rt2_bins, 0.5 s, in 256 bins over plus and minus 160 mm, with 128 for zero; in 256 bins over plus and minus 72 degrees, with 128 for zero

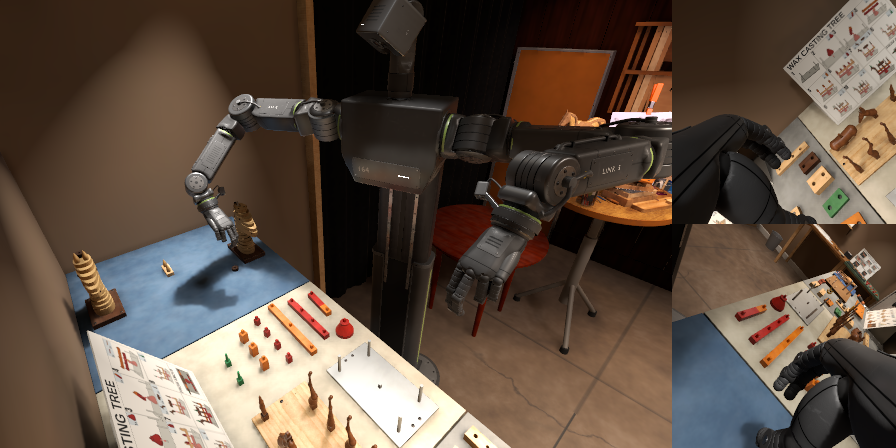R 313 -449 180, 0 1 -100, 17 99 1, 34, tips 13 16 104, 20 63 105, 5 63 105, -8 34 56, -18 33 50. L 502 299 421, 0 0 -100, -92 39 0, 53, tips 12 -7 105, 20 -72 105, 5 -72 105, -8 -33 55, -18 -33 50. Base. Camera 947 326 789, -74 -44 -51, -50 87 -2

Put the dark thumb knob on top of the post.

0 97 90 39 129 128 166 144 128 128 128 128 128 128 128 128 128 128 128 128 128 128 128 128 128 128 128 128 128 89 128 128 128 128 128 128 128 128 128 128 128 128 128 128 128 128 128 128
